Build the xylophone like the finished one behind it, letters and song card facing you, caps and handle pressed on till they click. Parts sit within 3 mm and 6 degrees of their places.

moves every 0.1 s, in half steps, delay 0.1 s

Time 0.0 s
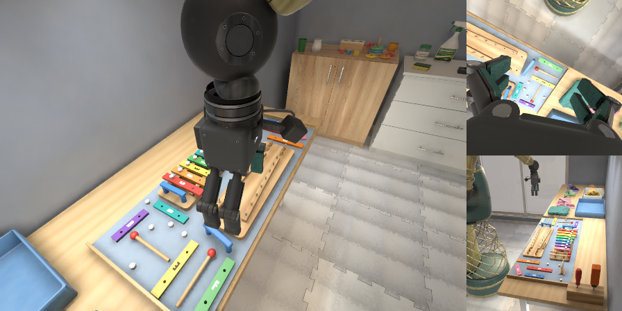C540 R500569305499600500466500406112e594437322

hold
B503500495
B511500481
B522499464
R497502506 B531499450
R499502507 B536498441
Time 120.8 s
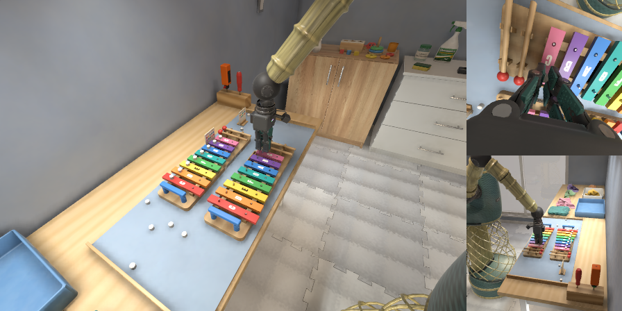C540 R524625412500600500449500414008e599475401

hold
R499500499
R497502500
R499506501
R500508500
R500508500
R499510499
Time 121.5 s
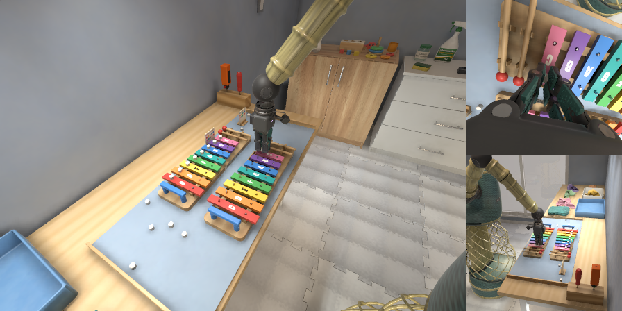C540 R524627412500600500449500414008e598475401

R499510499
R500510500
R500510500
R500512500
R499516499
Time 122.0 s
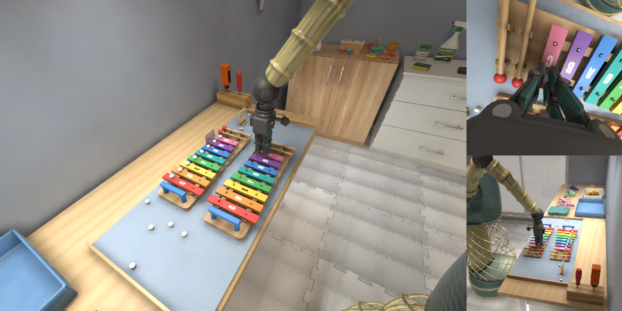C540 R524629412500600500449500414008e597476401

R500520500
R500526500
R499528499
R499530499
hold
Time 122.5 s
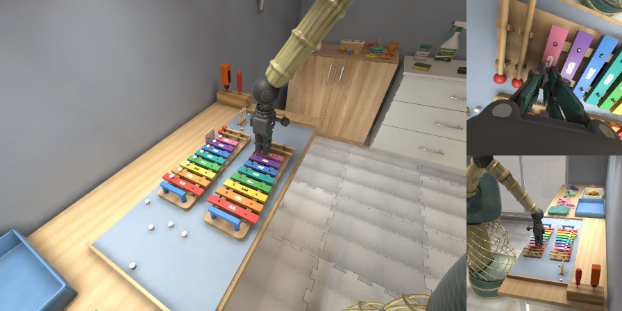C540 R524629412500600501449501414008e596476401

hold
R500516500
R500506500
R499502499
R499502499500500500515
Re503504506
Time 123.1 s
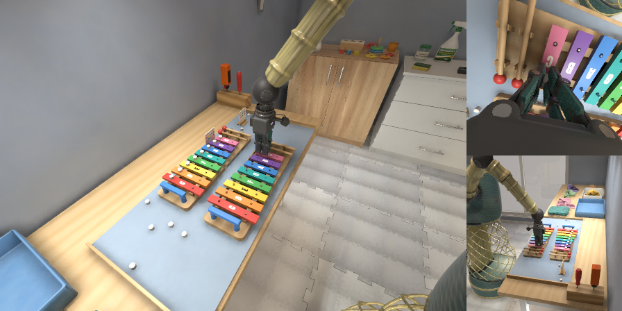C540 R524629412500600500449500414008e596476401

hold
hold
R500498500
R500488500
R497476506500504500500
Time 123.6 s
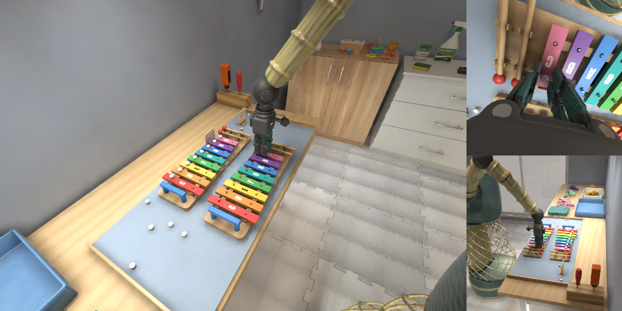C540 R524629412500600500449500414023e597477401

R492466523500512500500
R483464547500522500505
R470478582500536500500
R463494610500548500500e485536522
R458502625500554500500e477548525
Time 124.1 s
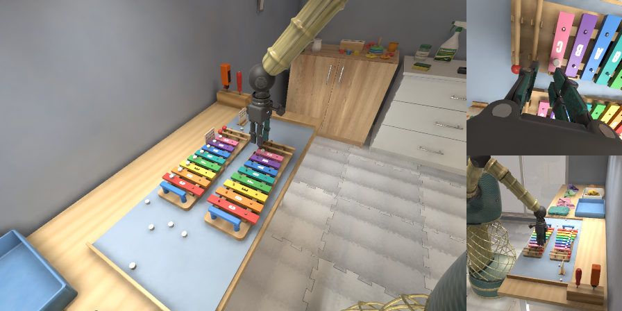C540 R520621422500600500435500424028e599476402

R457502629501556501500e468552522
R458500627503556500500e463556520
R459504623503556500500e455562519
R464526603503546500500e455568519
R472546580503536500500e457570517
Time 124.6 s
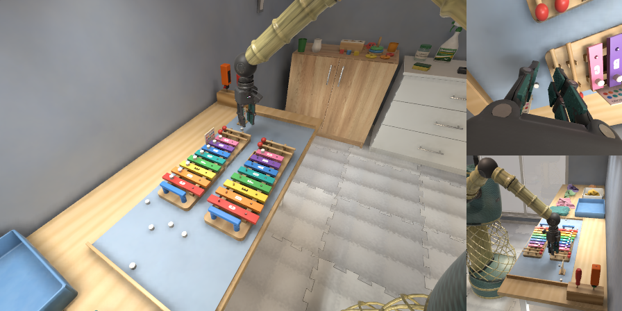C540 R509622457500600499406500466028e591491408

R483548547501522501500e468554511
R492534520501510501500e482530505
R499516504e493512502
hold
hold
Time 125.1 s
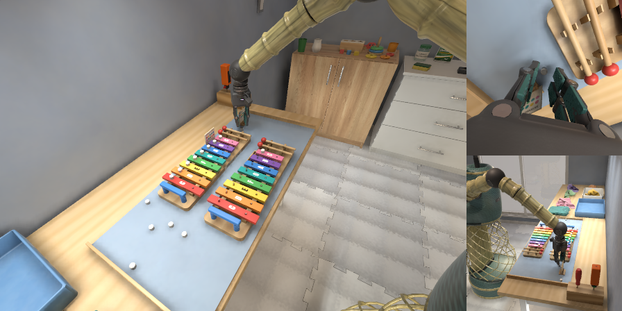C540 R505631469500600499401500484028e584504411

hold
R501512499
R501526499
R501534499
R501532499
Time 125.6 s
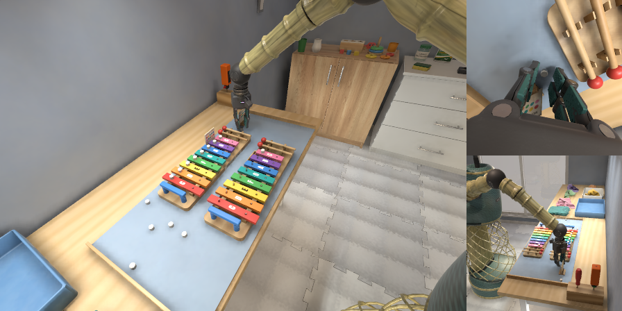C540 R505635469500600500401500484028e583505412

R501522499
R499510499
R499504499
hold
R501500499500500500471
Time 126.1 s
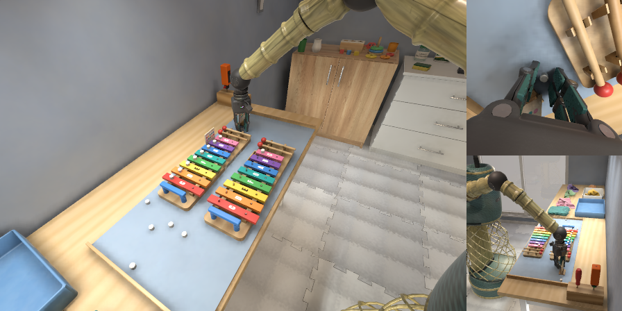C540 R505639469500600500401500484028e582508412

hold
hold
hold
hold
hold
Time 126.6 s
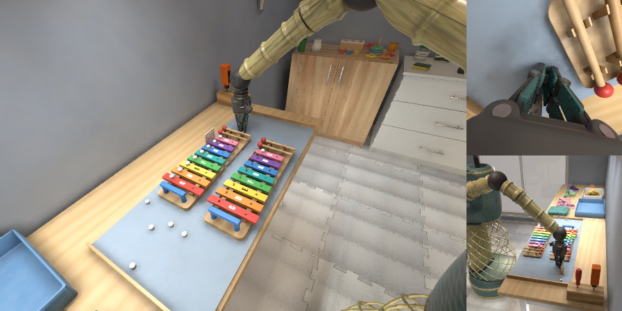C540 R505639469500600500401500484008e582508412

R500486500
R500470497500498500500
R501440484500494500500
R506418467500488500500e529434483
R513424433500476500500e537422480
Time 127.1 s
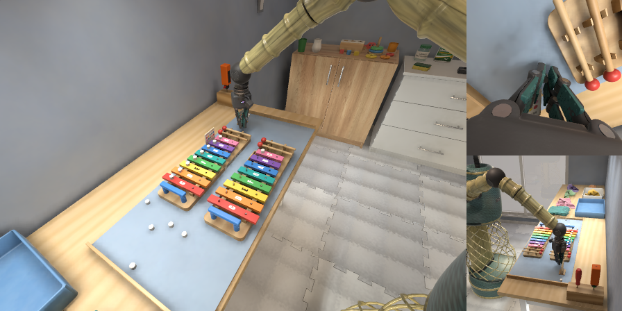C540 R505631467500600500402500481008e583503411

R519448403500464500500e536424476
R521474386501456499500e530432473
R524492377499452499500
R525500373497452497500
R526500372499452499500
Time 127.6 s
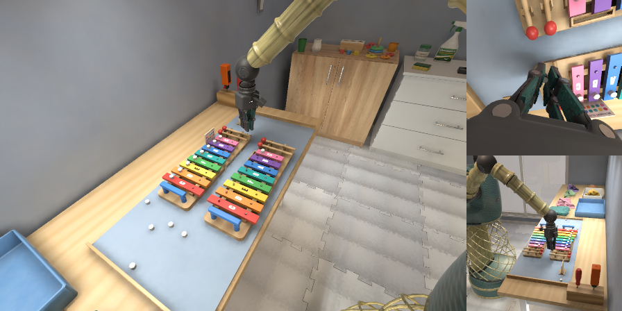C540 R511621439499600501415500447008e592484404

R524500372499452499500e512462476
R522500379499454499500
R519508397499460499500
R516516422497468500500
R510520452497482500500
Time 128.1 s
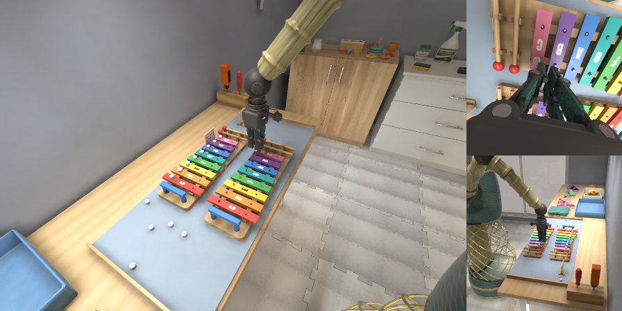C540 R517622408500600501444501417008e594473396

R503520479499492499500
R501514493
hold
hold
hold
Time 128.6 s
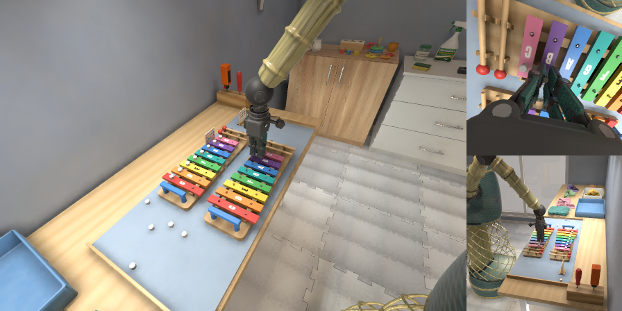C540 R518626404500600500449501414008e592473396

hold
hold
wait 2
R500502500
R500504500
R500506500
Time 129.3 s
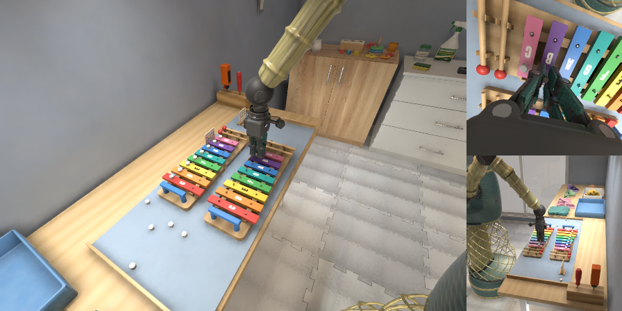C540 R518626404500600500449500414008e591473396

R500508500
R500510500
R500510500
R500510500
R499510499
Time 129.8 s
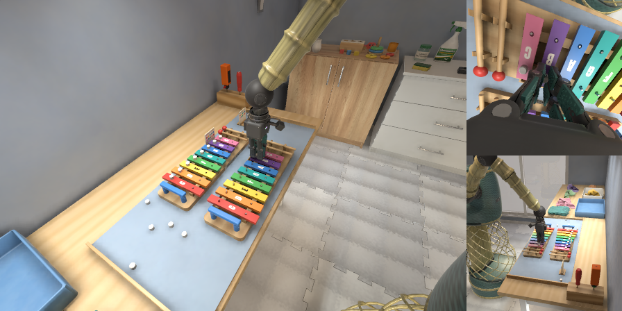C540 R518628404500600500449500414008e590475396

R500510500
R500512500
R500516500e497512509
R500520500e495514509
R500524500
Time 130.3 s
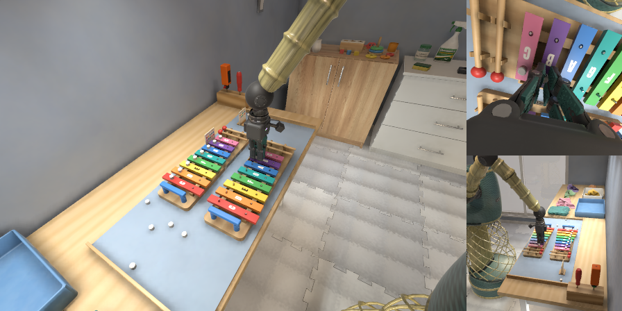C540 R518629404500600501449501414008e589475396

R500528500
R500528500
hold
hold
R500514500
R500504500
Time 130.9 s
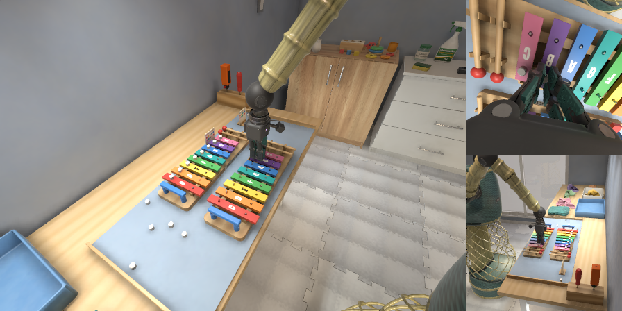C540 R518629404500600501449501414008e589476397

R500502500
R500502500500500500515
hold
hold
hold
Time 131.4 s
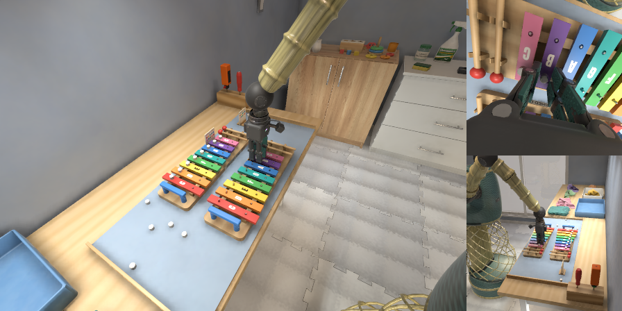C540 R518630404500600500449500414023e590476397

R500496500
R500486500
R499472504
R499450521
R497436544
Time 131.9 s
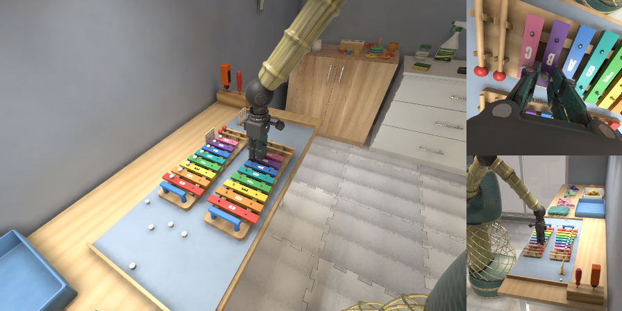C540 R518626404500600500449501414023e591474396

R496452575e553506531
R495478602
R494496618
R496502619
R494500618e519550542
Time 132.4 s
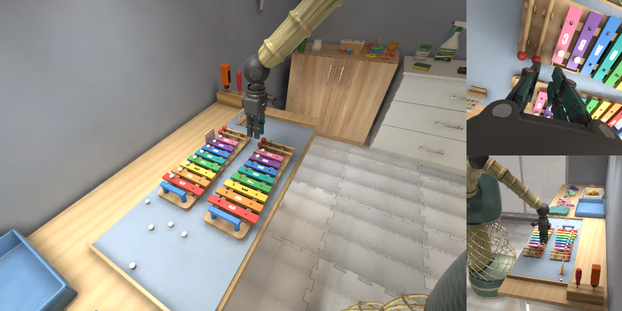C540 R517616426500600500449500414023e603477404

R496500619
R496502622
R494502620
R493500619
R494500618e493562529
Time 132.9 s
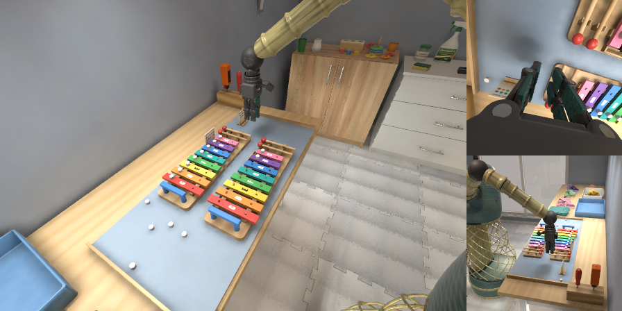C540 R516616459500600499449500414023e605492414

R494500618
R496502619
R493508613
R492522599
R494550571
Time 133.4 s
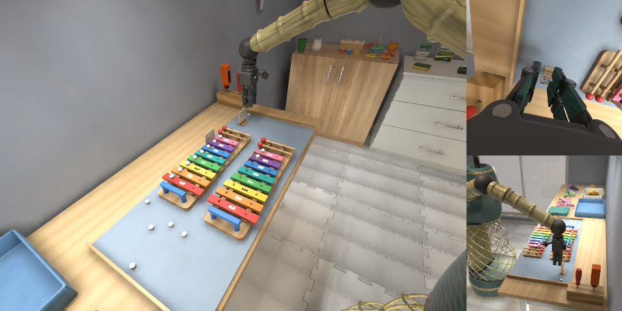C540 R515617491500600499449500414023e600511421

R496570543
R496562519
R497540503
R498516496
hold
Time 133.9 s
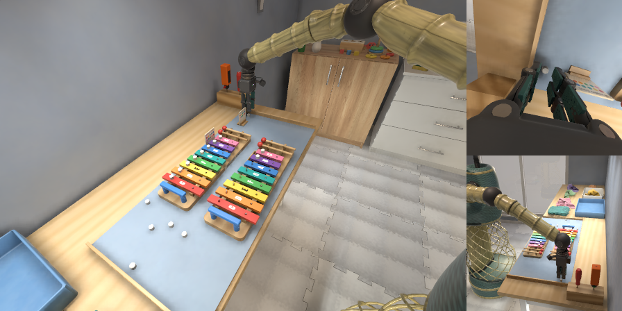C540 R515631502500600500449500414023e593527423

hold
R499500499
hold
hold
hold
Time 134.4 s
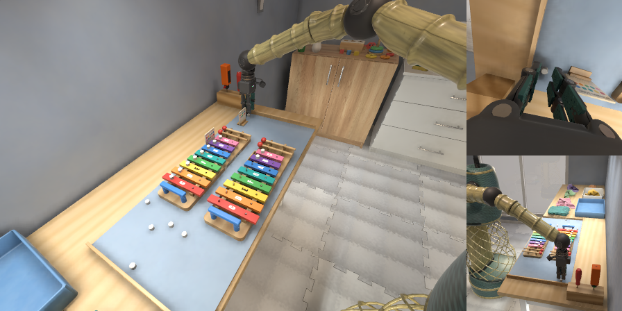C540 R514631502500600500449500414023e592527423

hold
R501512499
R501524499e504520507
R501530499e503522506
R503530500
R501522499
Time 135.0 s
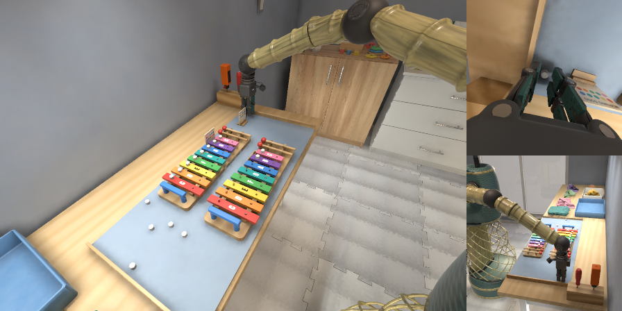C540 R515637502500600500449500414023e593530424

R500510497
R500504497
hold
R499500499500500500476
hold
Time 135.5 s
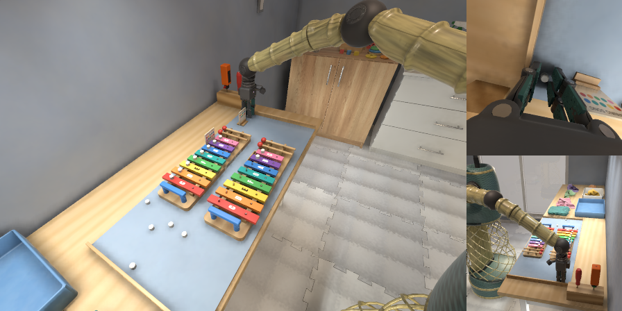C540 R515639502500600500449500414023e592532424

hold
hold
hold
hold
R501486499
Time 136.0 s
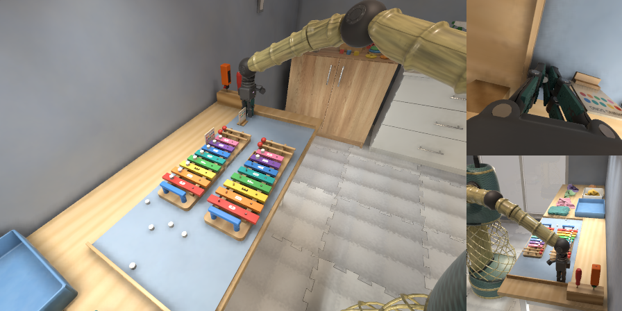C540 R515639502500600500449500414009e592532424

R501468499
R500438497
R498414493
R499408475
R499418448
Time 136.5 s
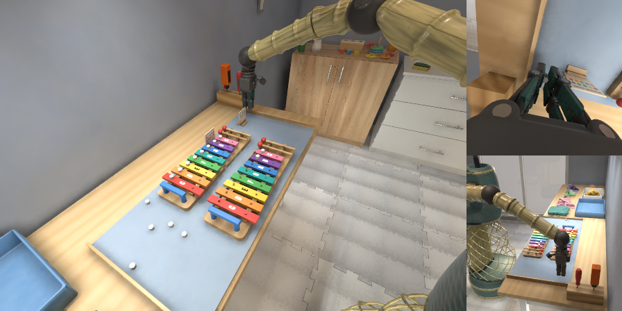C540 R515625501500600501449500414008e594524423

R498446414e538416486
R497476385
R497494369
R495498364
R496498363e512436473
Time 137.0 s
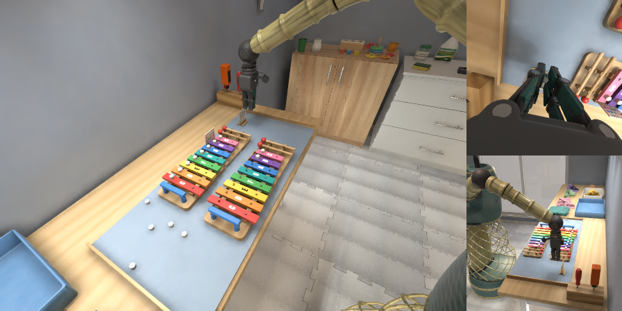C540 R514616474500600501449501414008e603501418

R496498363e507442471
R496500363
R496500363
R496500363
R496500363e477452457
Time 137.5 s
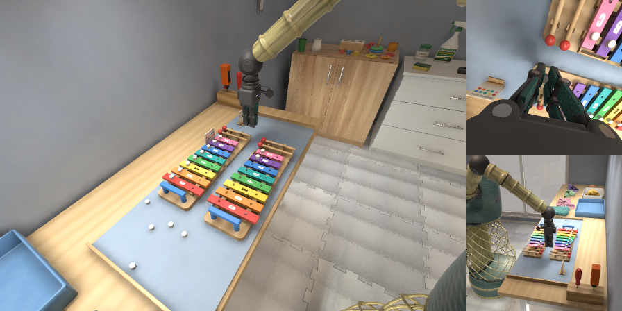C540 R513615437500600501449501414008e603484409

R496502363e476456456
R496506366
R496524378
R495540397
R496546434
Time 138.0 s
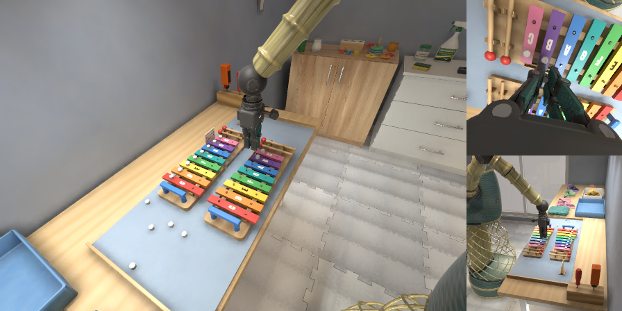C540 R512619402500600501449501414008e593471395

R499536466
R501518487
hold
hold
hold
hold
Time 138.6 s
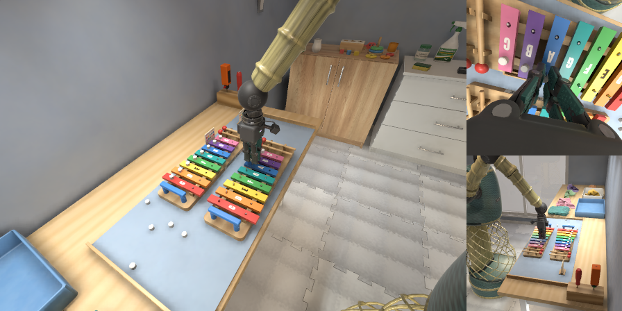C540 R512625395500600500449500414008e585472391

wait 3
R499502499
R500506497
R501508499
R500510500
R500510500e500510508
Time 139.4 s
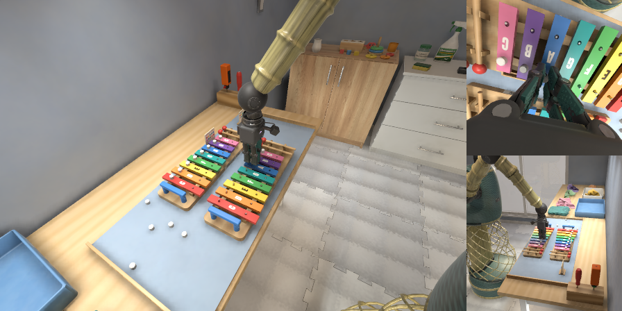C540 R512627395500600500449500414008e585473391

R500510500e500508508
R500510500e496506504
R500510500e494504500
R500510500e493504499
R500514500
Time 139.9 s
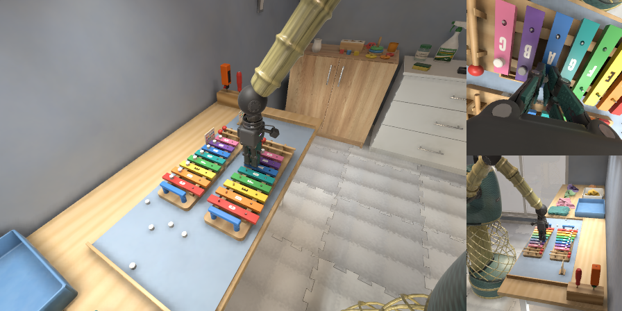C540 R512629395500600500449500414008e584475392

R500518500
R500522500
R500526500
R500528500
hold
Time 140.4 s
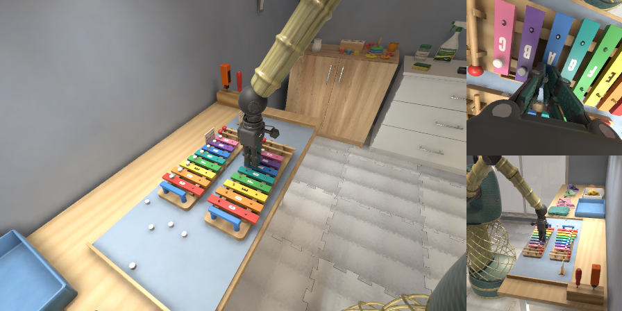C540 R512629395500600501449501414008e583475392

hold
R500514500
R500504500
R500502500
R499502499500500500515
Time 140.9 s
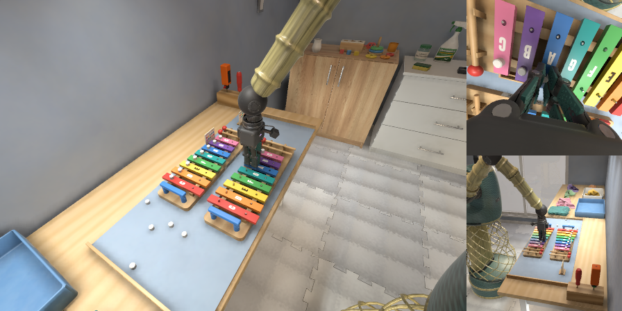C540 R512629395500600500449500414008e583475392

hold
hold
R500500500
R501496499
R500486497
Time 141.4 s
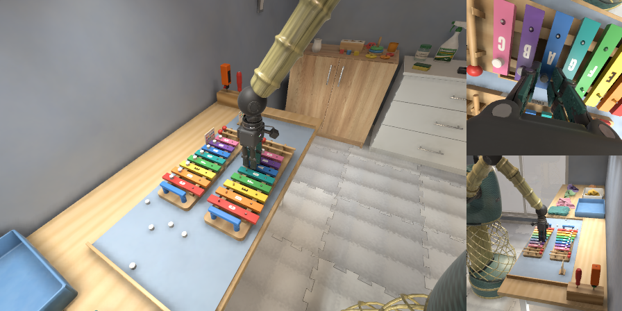C540 R512629395500600500449500414024e583475392

R496474496
R484462482
R467456462500500500505e498480479
R447470434e469488466
R427488413e440498453
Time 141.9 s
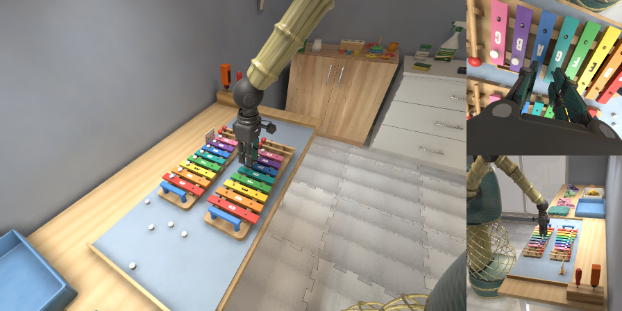C540 R507621389500600500449500414029e584471389

R419500402e424504443
R414502398e421508441
R414502398e424512440
R416500400e430516440
R417500398e434518439
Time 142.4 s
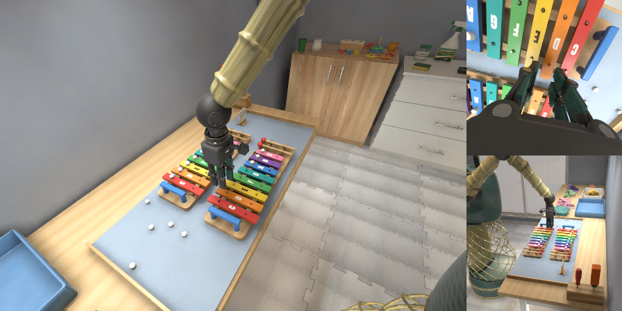C540 R485620363501600501449501414029e565472373

R416500397e435520437
R417502401e437524439
R422510408e440530441
R441534429e443540453
R459554451e451546468
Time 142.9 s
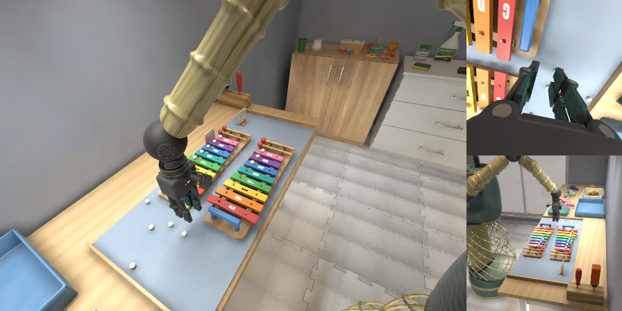C540 R463622336501600500449501414029e547478356

R479552475
R493536493
R500518500
hold
hold
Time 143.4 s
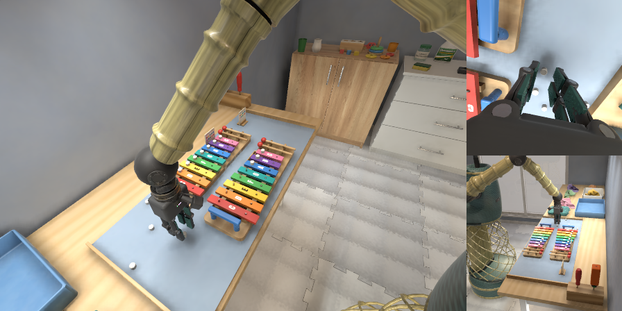C540 R459632331500600500449500414029e538487351

hold
R501512501
R503524503
R501532501
R501530501
R500522500
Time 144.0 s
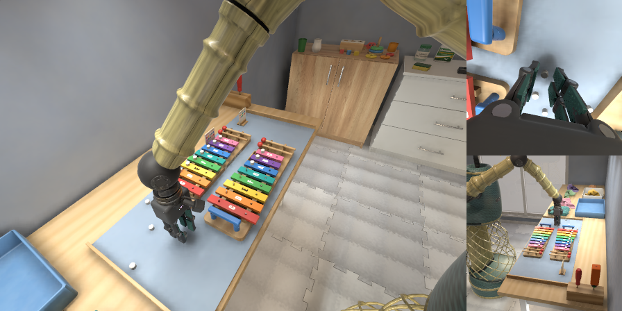C540 R459636332500600500449500414029e537489351

R500512500
R501506499
hold
hold
R500498500500500500471
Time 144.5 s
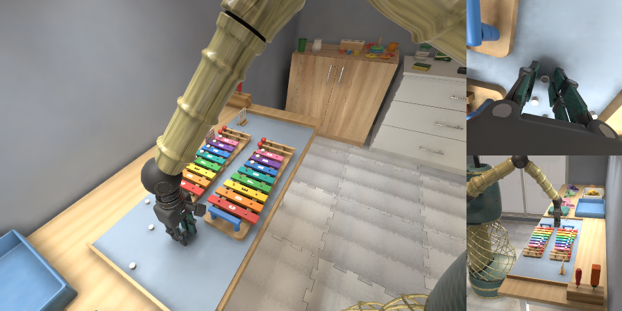C540 R459640332500600500449500414029e535491351

hold
hold
hold
hold
hold
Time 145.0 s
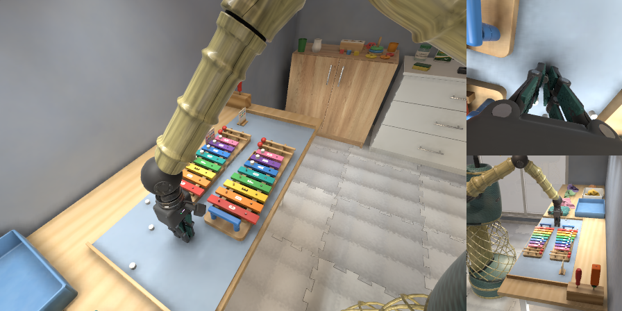C540 R459640332500600500449500414009e535491351

R500488500
R501470501
R507440510e530462514
R518418522e548446525
R538420544e561440537
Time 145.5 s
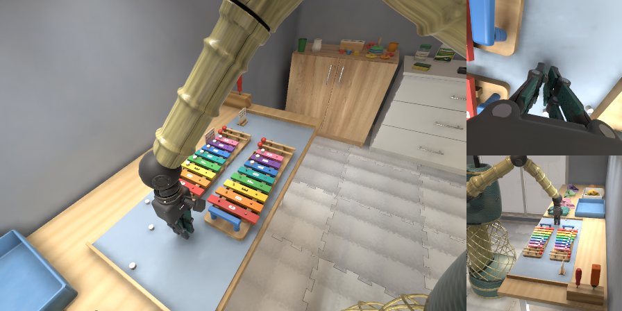C540 R460633332500600500449500414008e539487352

R556436563e568444547
R565464577e564460554
R570486584e560474556
R573500586e557482556
R574500585e559482554
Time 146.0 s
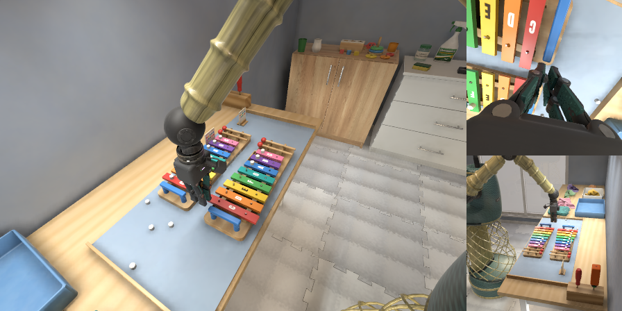C540 R474619350500600500449500414008e556474364

R574500585e558484552
R572500584e560488550
R571500582e563490550
R571500582e561492549
R565510574
